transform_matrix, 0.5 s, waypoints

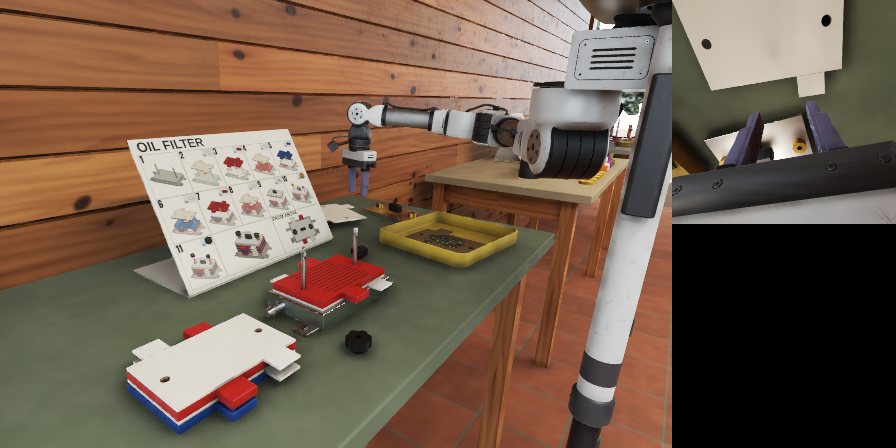R 815 -198 78, 0 0 -100, 94 -33 0, 50. Base. Camera 96 832 346, 59 -76 -29, -79 -62 2
matrix: 0.331 0.944 0.002 0.815 0.943 -0.331 0.003 -0.198 0.004 0.001 -1.000 0.078; gripper: 0.050
base: 0.000 0.000 0.000

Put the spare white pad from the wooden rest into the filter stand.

matrix: 0.388 0.922 0.014 0.861 0.922 -0.388 -0.003 -0.200 0.002 0.014 -1.000 0.065
